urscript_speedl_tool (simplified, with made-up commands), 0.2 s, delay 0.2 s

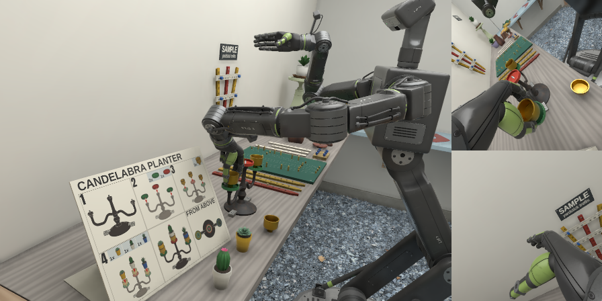R 156 -24 1388, -80 23 -56, -60 -13 79, 96, tips 15 -12 123, 21 106 124, 4 106 125, -13 107 122, -28 104 102. L 54 393 1007, -2 100 1, -48 0 -88, 39, tips 14 -17 124, 24 -72 126, 5 -71 125, -10 -43 56, -22 -42 51. Base. Camera 545, 3 29 96, 100 -9 0

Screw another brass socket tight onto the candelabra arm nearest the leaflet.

right: speedl(in_tool([-0.001, 0.001, -0.002, 0.00, 0.00, 0.00]), a=5)
right: rq_move(0)
right: set_thumb([0.000, 0.000, 0.000])
right: set_index([0.000, 0.000, 0.000])
right: set_middle([0.000, 0.000, 0.000])
right: set_ring([0.000, 0.000, 0.000])
right: set_little([0.000, 0.000, 0.000])
left: speedl(in_tool([0.001, -0.002, -0.004, -0.02, 0.02, 0.10]), a=5)
left: rq_move(190)
left: set_thumb([0.000, 0.000, 0.000])
left: set_index([0.000, 0.000, 0.000])
left: set_middle([0.000, 0.000, 0.000])
left: set_ring([0.000, 0.000, 0.000])
left: set_little([0.000, 0.000, 0.000])
set_base([0.000, 0.000, 0.00])
